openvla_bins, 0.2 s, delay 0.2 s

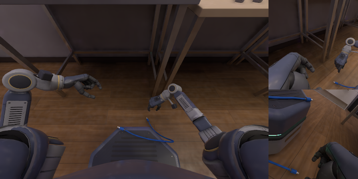R 148 160 720, 1 70 72, -100 5 -3, 27, tips 15 18 124, 15 76 125, 6 44 75, -10 40 66, -21 40 59. L -186 11 450, 58 63 52, -35 77 -54, 26, tips 15 -19 124, 15 -75 126, 7 -44 74, -10 -40 66, -21 -39 59. Base. Head 0 55. Camera 872, 0 -57 -82

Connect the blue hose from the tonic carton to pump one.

125 150 152 135 119 117 71 128 128 128 128 128 128 128 128 128 128 128 128 128 128 128 128 128 128 128 128 128 70 128 128 128 128 128 128 128 128 128 128 128 128 128 128 128 128 128 128 128 128
